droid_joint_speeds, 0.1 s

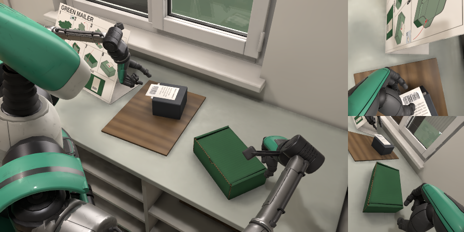R joints 97 53 -83 83 114 -61 -41, 597 -184 943, 3 8 -100, 42 90 9, 17, tips 15 25 124, 15 69 125, 6 43 74, -10 40 66, -22 39 60. L joints 109 96 -100 131 74 -79 -168, 451 371 912, 77 -18 -61, 51 -40 76, 21, tips 15 -21 124, 15 -72 125, 6 -43 75, -10 -40 66, -22 -39 60. Torso joints 199. Base. Camera 136 -596 1618, 31 68 -66, 91 -41 1

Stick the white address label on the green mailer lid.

[0.00, 0.00, 0.00, 0.00, 0.00, 0.00, 0.00, 0.82, 0.000, 0.000, 0.000, 0.000, 0.000, 0.000, 0.000, 0.000, 0.000, 0.000, 0.000, 0.000, 0.000, 0.000, 0.000, -0.10, -0.09, -0.08, -0.04, -0.12, 0.13, 0.09, 0.78, 0.000, 0.000, 0.000, 0.000, 0.000, 0.000, 0.000, 0.000, 0.000, 0.000, 0.000, 0.000, 0.000, 0.000, 0.000, 0.000, 0.000, 0.000, 0.00]
